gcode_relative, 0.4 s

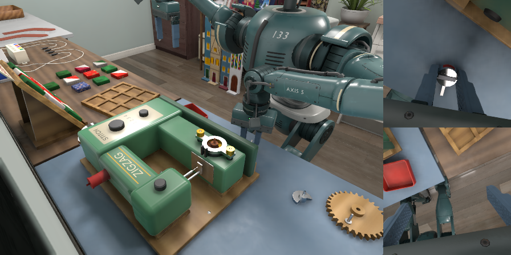R 347 -230 236, 0 0 -100, 0 -100 0, 110. L 297 167 15, 0 0 -100, 52 -85 0, 27. Base. Camera 723 543 471, -42 -69 -58, -85 53 -1

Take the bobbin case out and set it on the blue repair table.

T2 G91 G1 X0.0 Y0.0 Z0.0 A0.1 B0.0 C0.3 S39.9
